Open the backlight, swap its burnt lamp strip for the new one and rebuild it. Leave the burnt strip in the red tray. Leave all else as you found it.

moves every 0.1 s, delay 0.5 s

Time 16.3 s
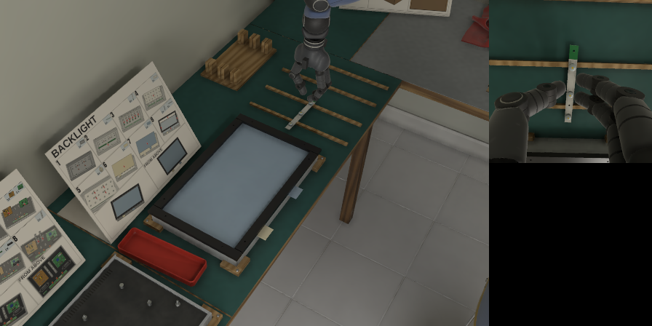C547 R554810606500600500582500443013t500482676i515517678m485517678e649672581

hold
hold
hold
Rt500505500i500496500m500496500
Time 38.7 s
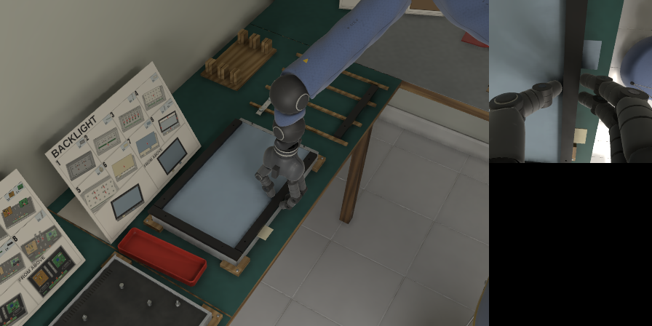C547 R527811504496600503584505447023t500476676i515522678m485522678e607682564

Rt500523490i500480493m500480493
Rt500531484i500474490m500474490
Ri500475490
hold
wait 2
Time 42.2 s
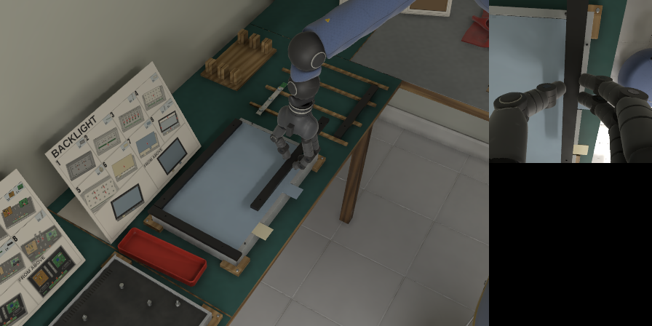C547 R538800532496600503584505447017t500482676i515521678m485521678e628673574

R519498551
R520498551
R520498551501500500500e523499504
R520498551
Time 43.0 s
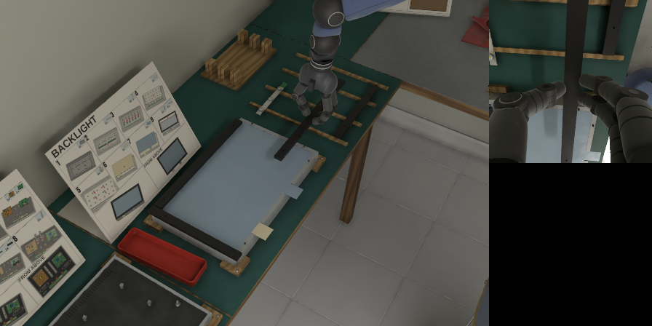C547 R554800575496600502584504447017t500482676i515521678m485521678e657673582

R519499550
R518504548
R518514543
R512528528502500500500
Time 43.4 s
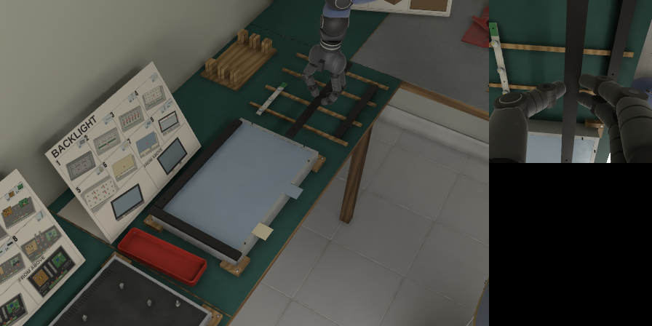C547 R563800597496600502585504447017t500482676i515521678m485521678e666673584

R506537513
R502535502
R500525498
R500516497e491508500
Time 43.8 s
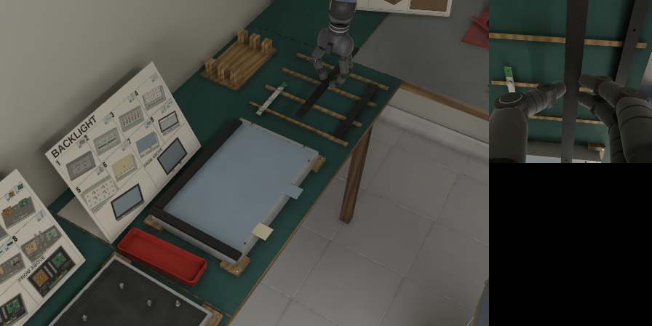C547 R571802618496600502584504447017t500482676i515521678m485521678e670673584

R500510498t500528486m500475490e492506499
R500505498
hold
hold
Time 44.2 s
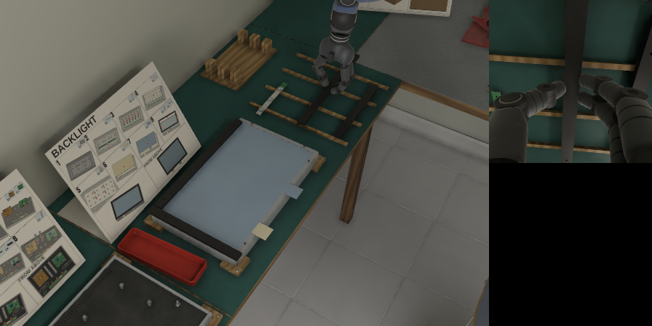C547 R573816624497600503584504447017t500482676i515521678m485521678e668681584

hold
Rt500515494i500487496m500487496
Rt500500501i500499500m500499500
Rt500499500i500501500m500501500
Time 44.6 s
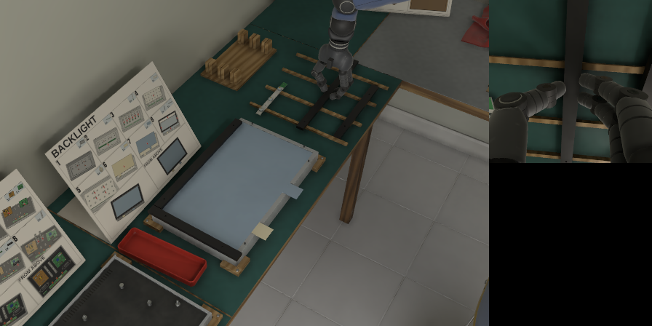C547 R573821624496600503584505447017t500482676i515521678m485521678e666682584

Rt500498500i500503500m500503500
Rt500497499i500503499m500503499
Rt500494500i500505500m500505500
R501498499t500492500
Rt500495500i500501500m500502500
Rt500498500
hold
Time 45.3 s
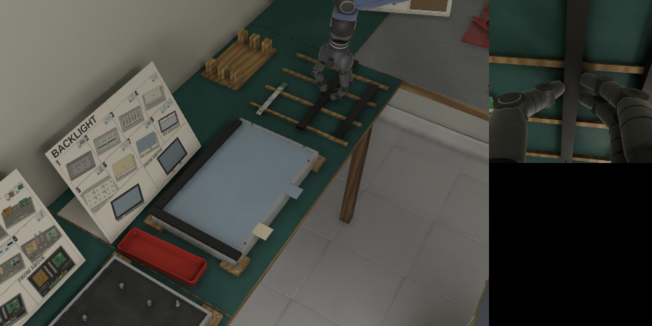C547 R573821624496600504584505447022t500479676i515523678m485523678e667682584

R500495498
R500492498
R500485499
R500478499
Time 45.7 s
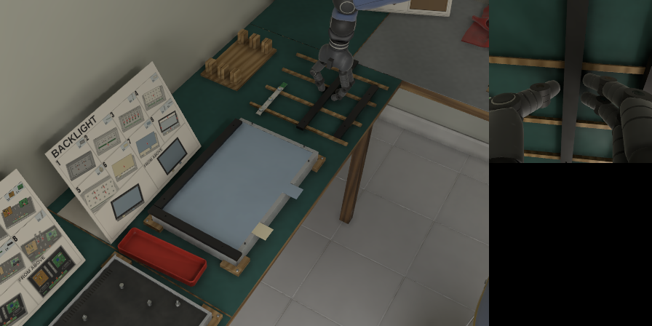C547 R573821624496600503584505447033t500472676i515527678m485528678e667683584

R497466497
R494455493
R481457483499500499500
R465472469e469489496
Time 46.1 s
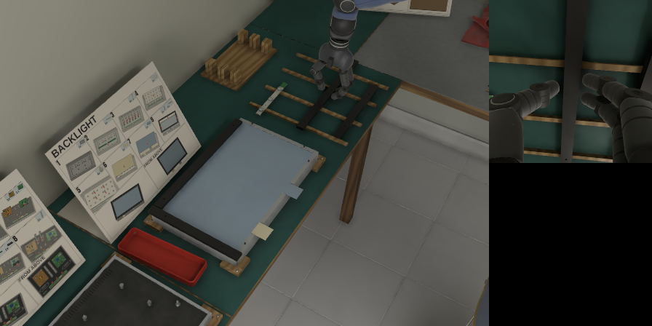C547 R573819624496600503584505447033t500472676i515527678m485527678e667682584

R452487457499500498500e452494493
R448495454499500497500
R448498453
R449498454499500499500
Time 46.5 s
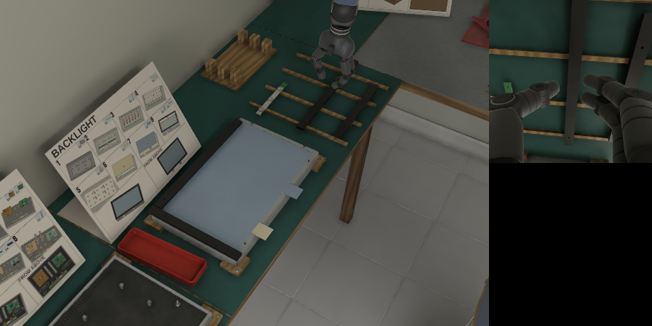C547 R571805622496600504584506447033t500472676i515527678m485527678e670677584

R449499454498500499500
R449498455499500498500e443505482
R447498453499499499500e442504479
R448498454499500499500e443504476
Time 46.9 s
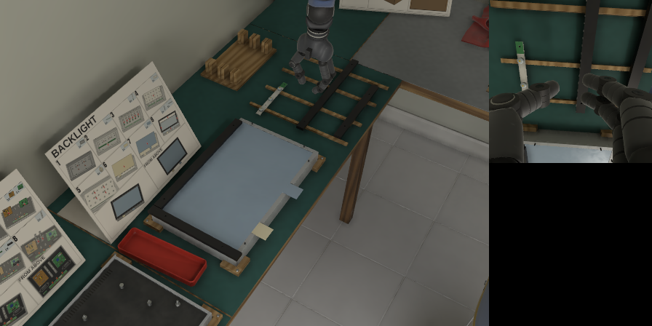C547 R552800606499600502584502446033t500472676i515527678m485527678e655673582

R449499454499500499500
R448498454499500499500
R450498455499500499500
R449498454499500499500
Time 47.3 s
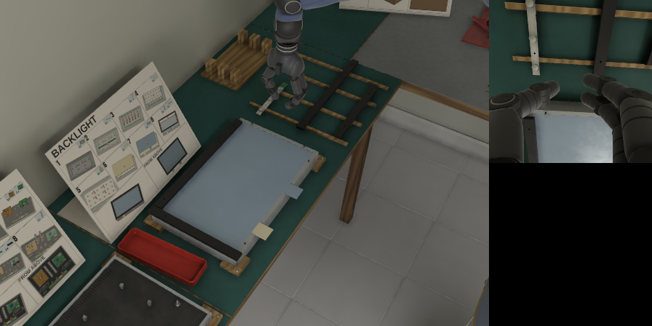C547 R530800587501600501584500446033t500472676i515527678m485527678e634674577

R449498454500500499500
R448498455500500499500e443507454
R451498456e446509452
R453498457500499499500e448510450
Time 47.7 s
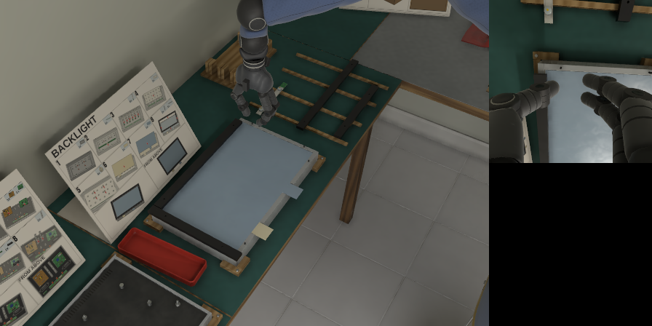C547 R508800569503600499584497446033t500472676i515527678m485527678e612675567

R464503467e459514457
R476511478500500500500
R488509490
R497507495
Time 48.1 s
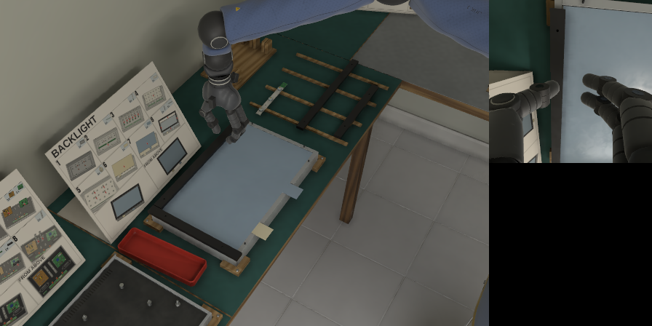C547 R487800550505600497584494447033t500472676i515527678m485527678e589678551

hold
hold
hold
R501498499
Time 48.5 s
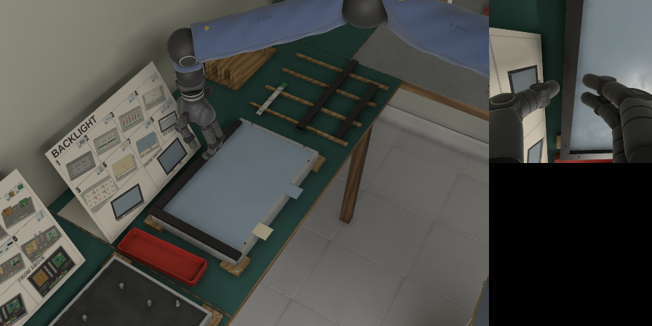C547 R473803539507600497584492447033t500472676i515527678m485527678e573682535

hold
R502498500
hold
hold
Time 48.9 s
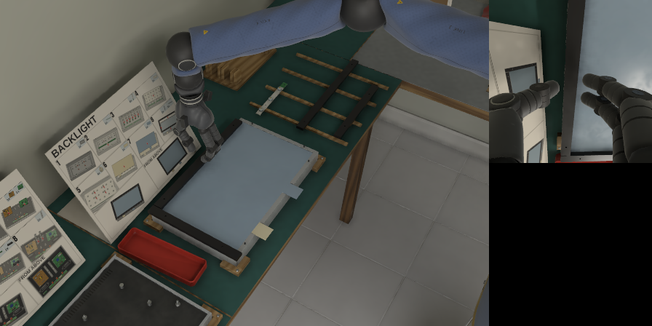C547 R472804538506600497584493447033t500472676i515527678m485527678e572684534

hold
R501507497
R502515497
R503519498
R502514499
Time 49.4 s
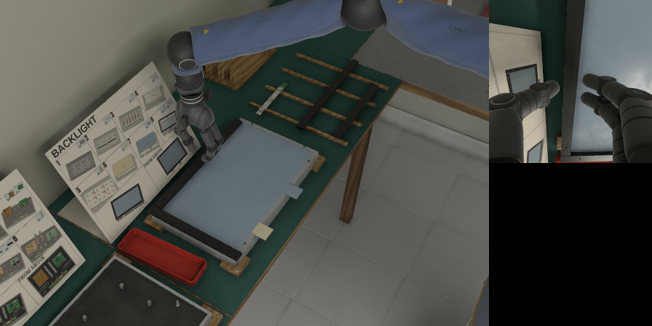C547 R473804538506600497584493447033t500472676i515527678m485527678e572683534

R502508498500500500500
hold
hold
hold
hold
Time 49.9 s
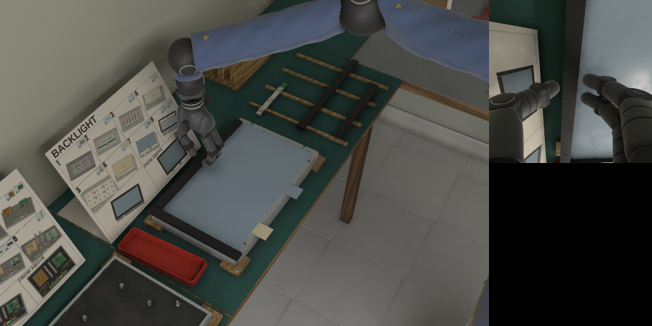C547 R473809538506600497584493447033t500472676i515527678m485527678e572687533

R500499498
hold
hold
hold
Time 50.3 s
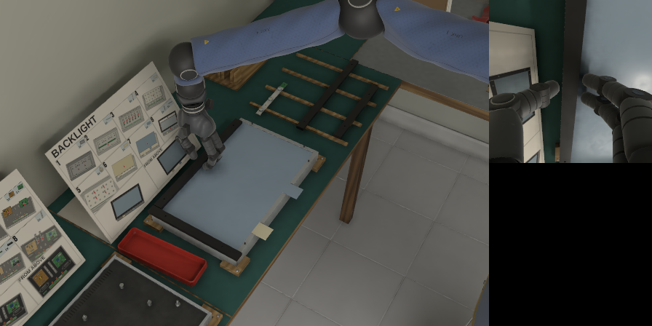C547 R473812538506600497584493447033t500472676i515527678m485527678e572688533

Rt500504500i500496500m500496500
hold
Ri500496500m500496500
Rt500504500i500496500m500496500
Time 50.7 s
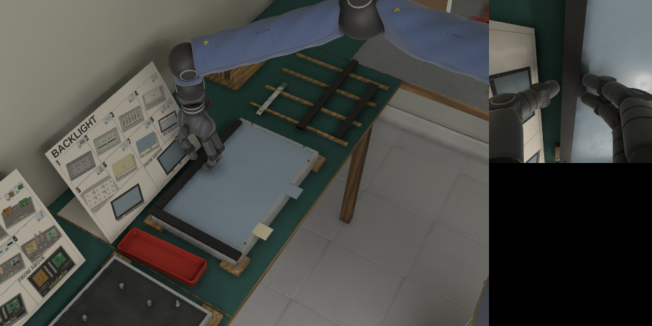C547 R473812538506600497584493447033t500472676i515527678m485527678e571688533

Ri500496500m500496500
Rt500504500i500496500m500496500
Rt500499500i500501500m500496500
Rt500510496i500492497m500493497
Rt500522490i500483493m500484493
Rt500531485i500476490m500477490
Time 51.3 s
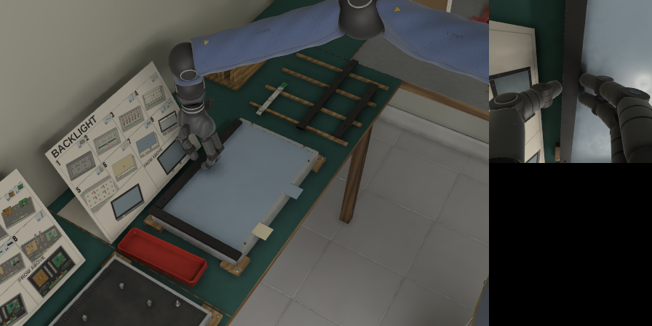C547 R473812538506600496584493447024t500476676i515522678m485523678e571688533

hold
hold
hold
hold
hold
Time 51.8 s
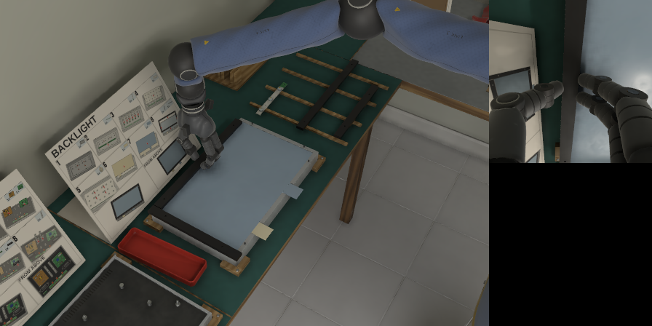C547 R473812538506600496584493447018t500479676i515520677m485520677e571688533

hold
hold
hold
R501497498
R501495498
R501493498
R501491498
R501490498
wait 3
R500498499
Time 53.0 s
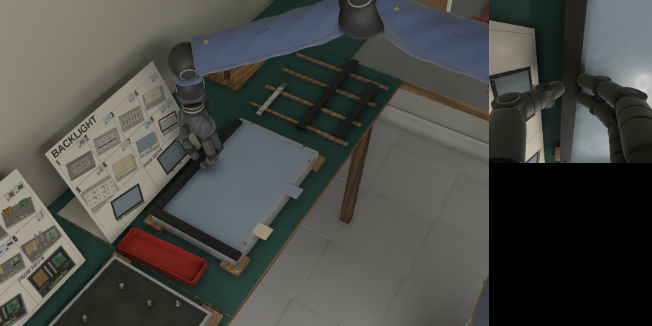C547 R473811538507600496584493447017t500480675i515519677m485519677e572688533

R501503499
R501506499
R501504499
hold
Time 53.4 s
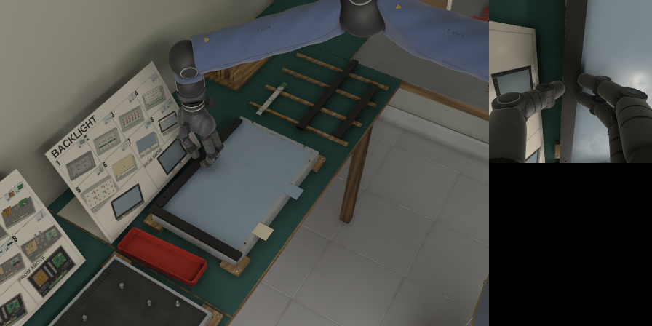C547 R473810538506600497584493447017t500480675i515520677m485520677e572687534

R501499498
hold
hold
Rt500515494i500488496m500488496
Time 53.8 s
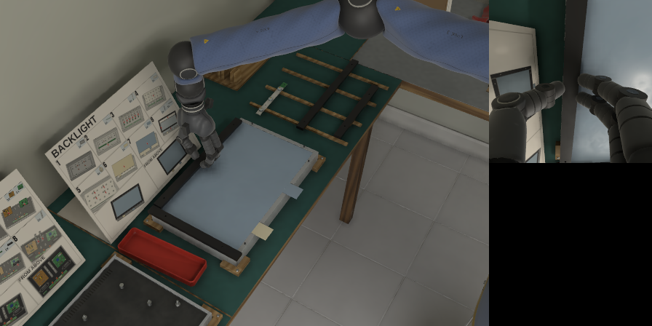C547 R473811538507600496584493447017t500480675i515520677m485520677e571688533

Rt500501500i500499500m500499500
Rt500499500i500501500m500501500
R501499499t500498500i500503500m500503500
Rt500497500i500504500m500504500
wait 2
Rt500498500i500502500m500502500
Rt500498500i500502500m500502500
Rt500497500
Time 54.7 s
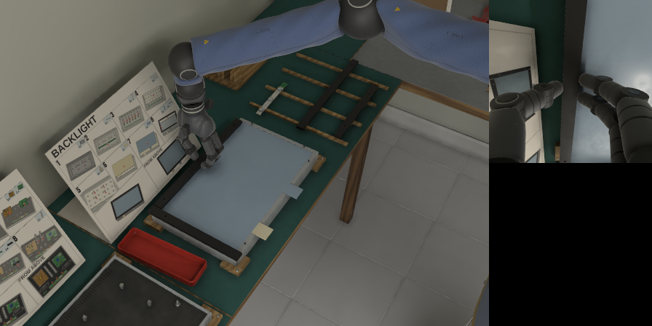C547 R473811538506600496584493447023t500477676i515522678m485522678e571688533

hold
Ri500501500m500501500
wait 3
R501497498
R501494498
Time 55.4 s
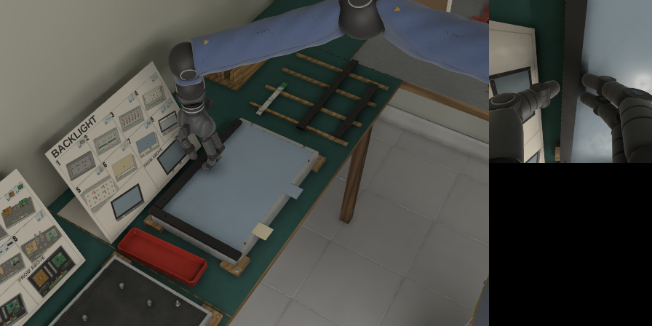C547 R473812538506600496584493447032t500472676i515527678m485527678e571688533

R501490499
R502487501
R505485505
R511487514
R518492526
R525496538
R529498545
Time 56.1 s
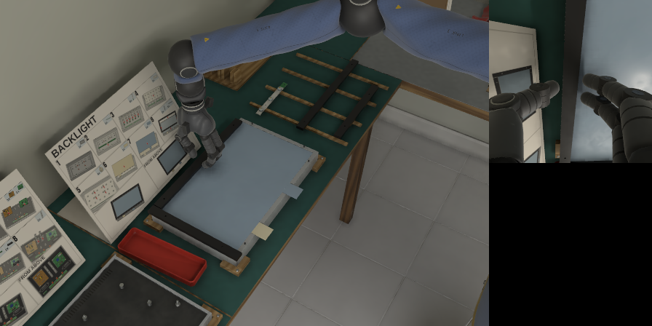C547 R473809538506600497584493447033t500472676i515527678m485527678e572687534

R530498545
R527497541
R523497534
R517498524e507500507
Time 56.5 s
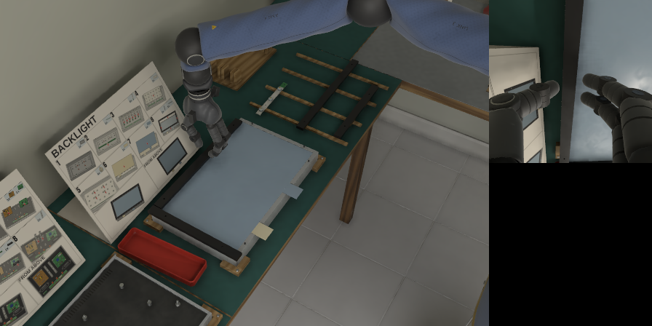C547 R479805546506600497584493447033t500472676i515527678m485527678e576684539

R511498515
R505498506
hold
hold
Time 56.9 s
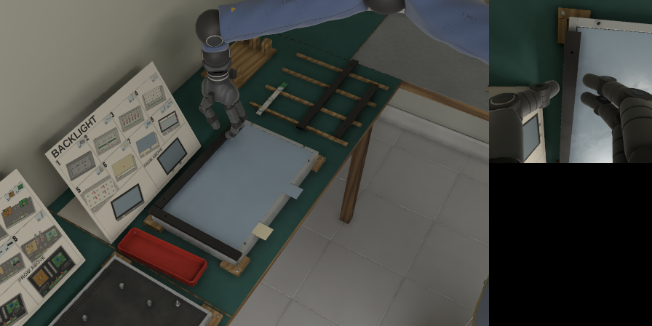C547 R490805564506600496584493447033t500472676i515527678m485527678e587683549

hold
R500505498
R500512498
R501515498
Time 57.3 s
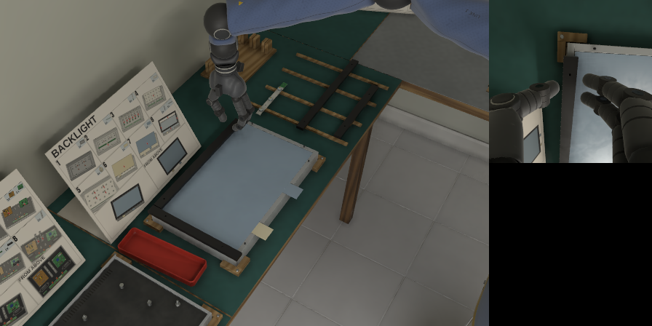C547 R494805570506600496584493447033t500472676i515527678m485527678e590681552

R501512498
R501506498
hold
hold
hold
